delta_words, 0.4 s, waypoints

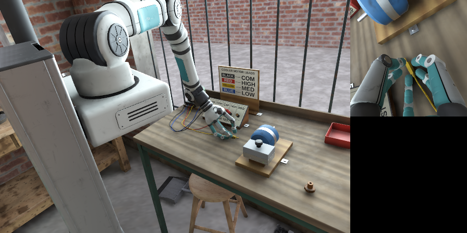R 158 636 944, 56 75 -36, -63 66 40, 31, tips 0 -22 147, 22 -7 147, 14 19 147, -14 19 147, -22 -7 147. Base. Camera 663, -7 48 88, 99 15 0

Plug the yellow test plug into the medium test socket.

R left 4 down 8 away 2 tipaway 0 close 13t500510500i490504499m496494499r503495500l511503499
